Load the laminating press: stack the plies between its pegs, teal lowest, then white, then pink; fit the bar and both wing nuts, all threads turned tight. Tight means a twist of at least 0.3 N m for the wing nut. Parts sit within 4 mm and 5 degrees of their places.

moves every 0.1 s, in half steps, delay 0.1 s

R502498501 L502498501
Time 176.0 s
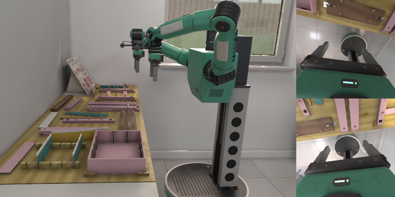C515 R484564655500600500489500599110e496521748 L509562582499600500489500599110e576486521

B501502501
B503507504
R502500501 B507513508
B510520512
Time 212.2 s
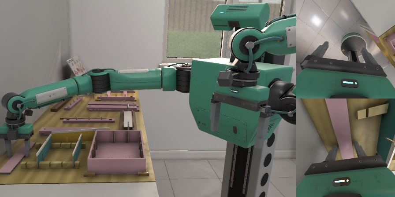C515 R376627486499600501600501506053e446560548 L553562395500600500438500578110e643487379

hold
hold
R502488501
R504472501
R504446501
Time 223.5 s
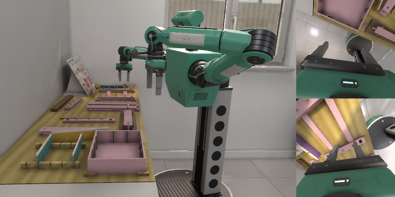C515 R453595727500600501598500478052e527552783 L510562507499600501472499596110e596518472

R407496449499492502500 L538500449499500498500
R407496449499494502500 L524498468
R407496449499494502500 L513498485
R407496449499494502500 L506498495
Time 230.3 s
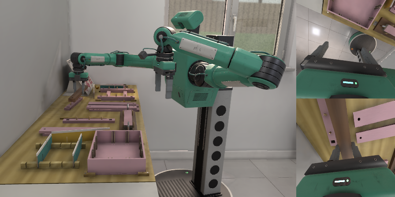C515 R400602647499600501600501503038e450555726 L515562499500600500472500596110e600532469

R594498430498498499500
R591498431498496499500
R591498433e486498464 L501498502
R591500431e483500458
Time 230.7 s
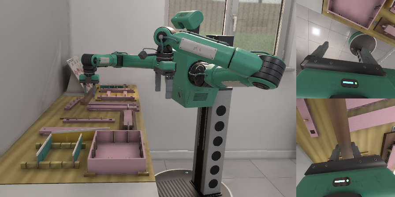C515 R420603632499600500600501505038e447556720 L515562499500600500472500596110e600531469

R591498431501498498500e481498451
R591500433
R588496434500498500500
R591498433498498499500
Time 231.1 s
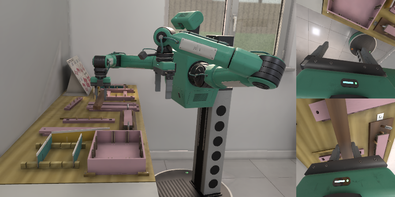C515 R439603617500600501600500505038e443555708 L515562499500600500472500596110e600531469

R591498433498498499500
R591498433
R590498435500496500500
R588500436
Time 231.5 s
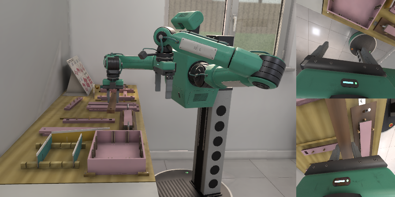C515 R459603602500600500600500507038e440556691 L515562499500600500472500596110e600531469

R583504439
R567510451498498499500
R545516469
R523514486
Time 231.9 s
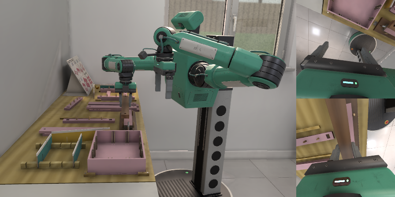C515 R475605590500600500600500509038e441557676 L515562498500600500472500596110e600531469

hold
R502498501
hold
hold
hold
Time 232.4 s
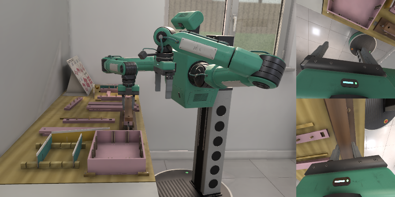C515 R477606588500600500600500509038e441558675 L515562499500600500472500596110e600531469

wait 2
R501506502
R499512504
R501516504
R501518502
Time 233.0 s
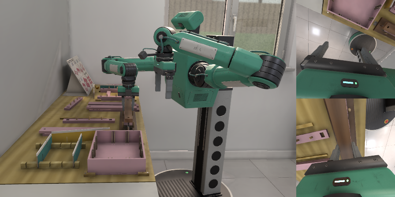C515 R477609589500600500600500509038e441559675 L515562499500600500472500596110e600531469

R502518501
R501518502
R501518502
R501516502
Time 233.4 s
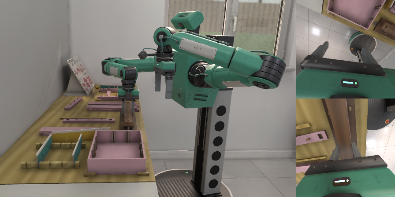C515 R477613589500600500600500509038e441562675 L515562499500600500472500596110e600531469

R501516502
R501514502
R501508502
hold
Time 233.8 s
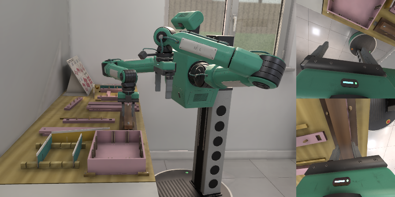C515 R477616589500600499600500509038e441564676 L515562499500600500472500596110e600531469

hold
R501500502501500498514
hold
R501500502500500500500
hold
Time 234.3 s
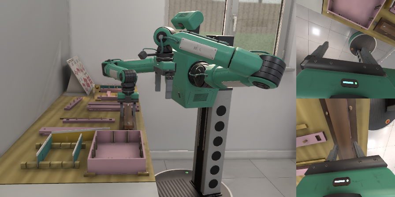C515 R477617589501600500600499509052e441564676 L515562499500600500472500596110e600531469

hold
hold
R501482502
R501462504
R495442517
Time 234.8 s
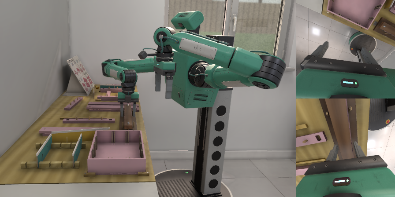C515 R477614589501600500600500509052e441562676 L515562499500600500472500596110e600531469

R487434536500496500500
R476450568500494500500
R468474595500492500500
R462492606500490500500
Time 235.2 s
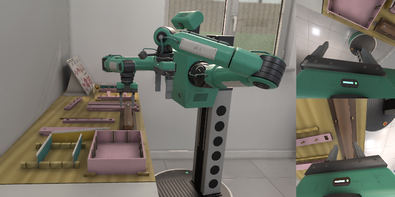C515 R473603599500600500599500512052e440557690 L515562498500600500472500596110e600531469

R462498606500488500500
R463500604500490500500
R463498604502490501500e532494616
R463498604502490501500
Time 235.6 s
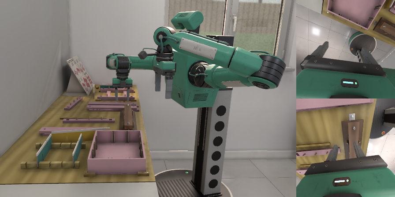C515 R465603619500600499598500519052e444557710 L515562499500600500472500596110e600531469

R462500606500490500500
R462500606500490500500
R462498606502490501500
R462498606502490501500
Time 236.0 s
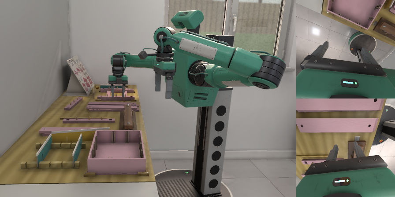C515 R455603644500600499596500527052e458556741 L515562499500600500472500596110e600531469

R463498604500490500500
R463500604500490500500
R462500606502490501500e573490572
R463498604502490501500e570488560
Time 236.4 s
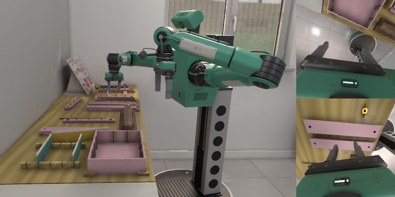C515 R447603667501600499594500535052e474555759 L515562499500600500472500596110e600531469

R461498603500490500500e571492557
R461498603500490500500
R463498604500490500500
R463498602502490501500
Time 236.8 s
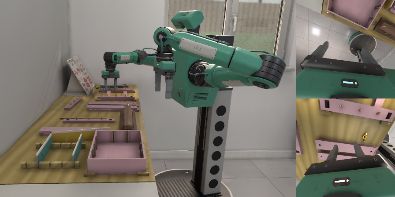C515 R439603687501600499591500541052e486554768 L515562499500600500472500596110e600531469

R461498603502490501500
R462498601500490500500
R462498606499490502500
R463498604501490502500
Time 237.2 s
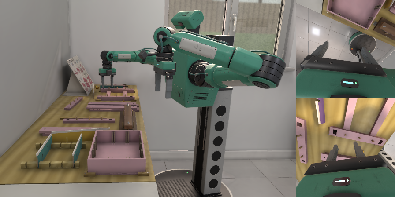C515 R429603713501600499587499549052e500553775 L515562499500600500472500596110e600531469

R463498602502490501500
R461498603502488501500
R461500603500488500500
R463500602500490500500
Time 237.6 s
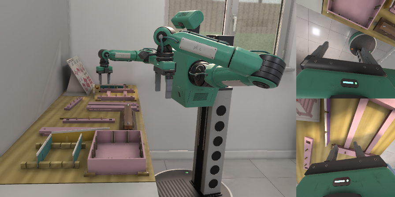C515 R420603735501600500583499556052e504553777 L515562499500600500472500596110e600531469

R461498603501490502500
R462496601501490502500
R462498601502490501500
R461498603502490501500
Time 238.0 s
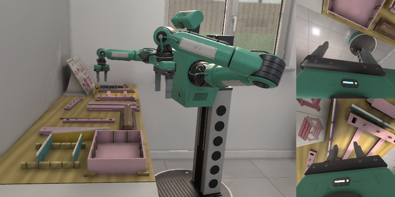C515 R412603758501600500579500562052e502553776 L515562499500600500472500596110e600531469

R461498603501490502500
R461498603501490502500e461500484
R462500599502490501500e451496477 Le498496501
R461502595502490501500
